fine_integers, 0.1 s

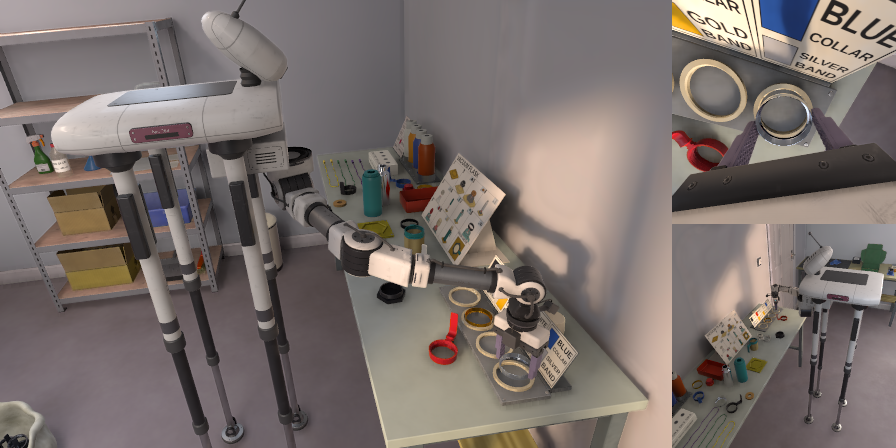R 714 -468 856, 0 0 -100, 50 -87 0, 75. Base. Camera 257 -1209 1669, 7 88 -46, 99 -12 -8
71379,-46828,85610,-30337,-8111,-77,7470,0,0,0

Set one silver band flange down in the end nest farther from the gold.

71379,-46828,85310,-30334,-8108,-82,7163,3,-1,0
